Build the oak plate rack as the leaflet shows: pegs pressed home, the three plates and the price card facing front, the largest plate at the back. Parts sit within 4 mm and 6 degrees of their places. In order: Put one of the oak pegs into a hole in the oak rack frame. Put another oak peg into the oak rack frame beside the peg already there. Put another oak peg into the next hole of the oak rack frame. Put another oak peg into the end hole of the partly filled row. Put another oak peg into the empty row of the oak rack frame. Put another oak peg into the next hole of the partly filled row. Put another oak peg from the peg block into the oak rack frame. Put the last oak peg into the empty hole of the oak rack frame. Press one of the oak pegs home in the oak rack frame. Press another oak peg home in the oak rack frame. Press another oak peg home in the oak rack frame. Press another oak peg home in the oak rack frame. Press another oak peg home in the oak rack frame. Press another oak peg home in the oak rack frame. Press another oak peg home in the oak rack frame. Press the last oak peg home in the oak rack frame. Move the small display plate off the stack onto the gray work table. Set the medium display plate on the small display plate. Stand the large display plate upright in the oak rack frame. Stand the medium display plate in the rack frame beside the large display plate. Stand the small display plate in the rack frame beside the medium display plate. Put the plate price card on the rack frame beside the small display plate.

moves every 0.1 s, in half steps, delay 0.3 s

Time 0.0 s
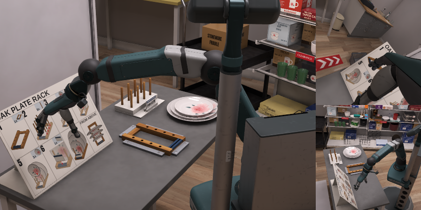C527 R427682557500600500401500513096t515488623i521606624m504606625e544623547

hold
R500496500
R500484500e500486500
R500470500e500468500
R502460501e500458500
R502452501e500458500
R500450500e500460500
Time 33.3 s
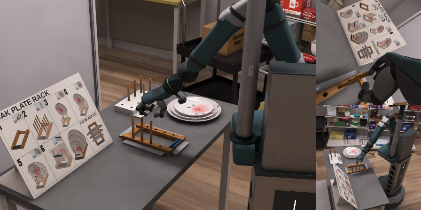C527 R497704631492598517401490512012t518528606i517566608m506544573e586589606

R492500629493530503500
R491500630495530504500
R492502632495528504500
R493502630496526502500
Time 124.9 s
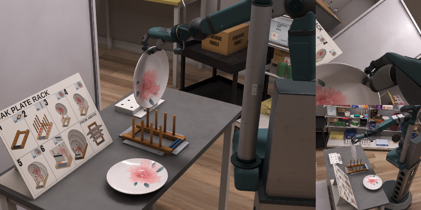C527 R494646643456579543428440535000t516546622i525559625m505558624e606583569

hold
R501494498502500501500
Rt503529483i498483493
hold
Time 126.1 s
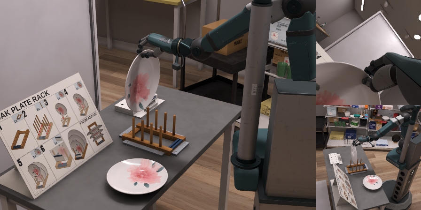C527 R491647639444569546436429529000t517546622i525559625m508558624e603583570

R507534507500502500500
R505534503
R504534501
R503538499
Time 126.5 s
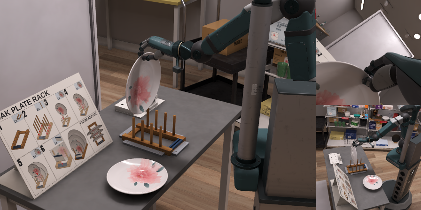C527 R492652640445569546436429530000t517546622i525559625m508558624e601584571

R503542499
R504546498
R504548498
R504546498
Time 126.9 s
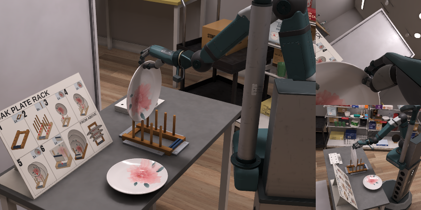C527 R493661641445569547436429530000t517546622i525559625m508558624e596585575

R504540498
R504530498
R503514499
R503502499
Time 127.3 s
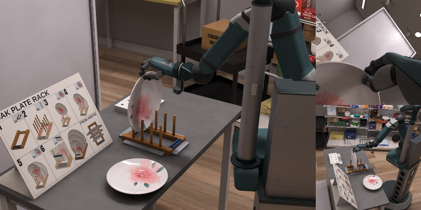C527 R493672640445569547436429530000t517546622i525559625m508558624e590588579

hold
hold
R500502500
R499510502
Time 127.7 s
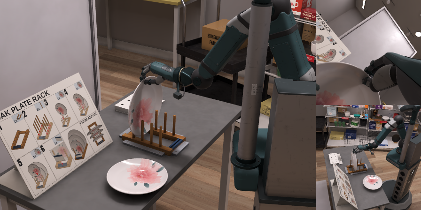C527 R493674640445569547436429530000t517546622i525559625m508558624e588588580

R499514502
R500512500
R497506501
R496504502
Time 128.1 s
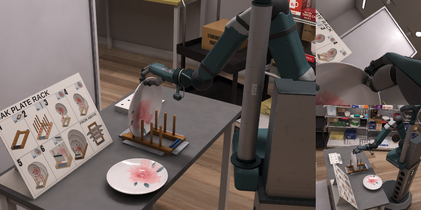C527 R493677640445569547436429530000t517546622i525559625m508558624e586589581

R495504504t502528483m498485491
R495502504
hold
hold
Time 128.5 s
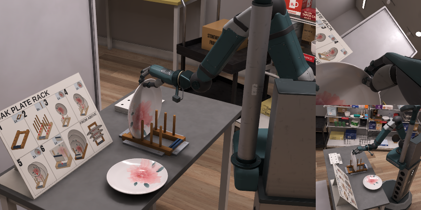C527 R492678641444569547436429530000t517547622i525559625m508559624e585590582

hold
R500504500t501514493i497491497m498492496
R501504498t500499500i500499500m500499500
Rt500498500i500502500m500502500
R502502497t500496501i501504500m501504500
R504502498t499486501i500509499m500509499
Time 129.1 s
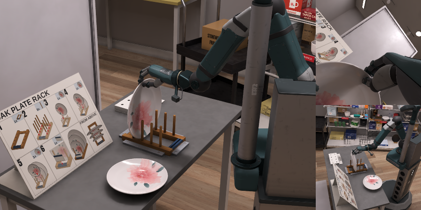C527 R492678641445569547437429530000t517547621i525560625m509560625e585590582

Rt499481502i500510500m500509500
Rt499485501i498507500m498506500
R500498500t499492502i498501501m498500501
R500494500t499497501i499496501
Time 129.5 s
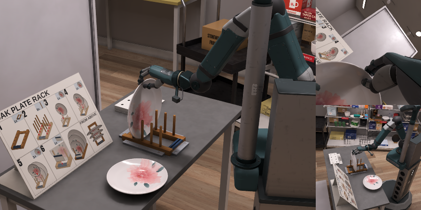C527 R492678641445569547436429530012t516539623i526567625m509566624e585590582

R500490500i500496500m499498500
R503484499i500497500m499499500
R505478496498500499500
R508470496496500495500
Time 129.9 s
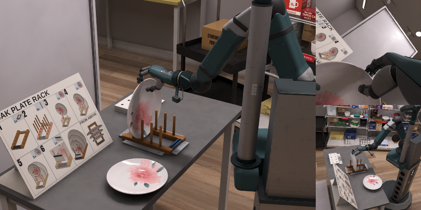C527 R492677641445569547436429530027t515527624i524569626m507568625e586590582

R507464493492500490500
R494468480483498486500
R478476464473496480500
R462480449460494469500
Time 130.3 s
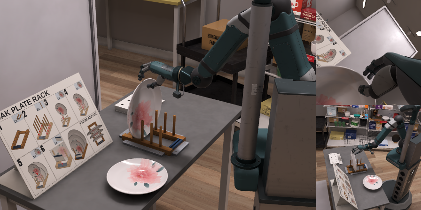C527 R493672640447571545434431531026t515527624i524567626m506568625e592587578

R454482436453494462500
R449490428449496457500
R447502424450500453500
R445520423453502448500
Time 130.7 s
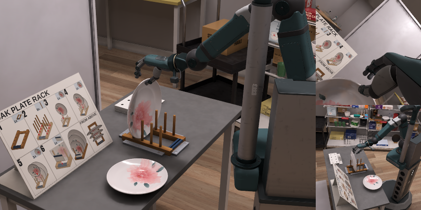C527 R488668631460589524422454543026t515527624i524567626m506568625e596585572

R445536420459504446500
R445556420463506444500
R446574421468508443500
R449590428475508447500
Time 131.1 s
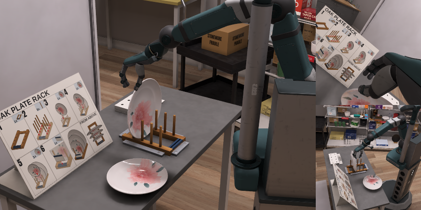C527 R478670613496599490414502552026t515527624i524567626m506568625e581590575

R456602435481510452500
R464610442485508457500
R468612450489506462500
R474608459494506470500
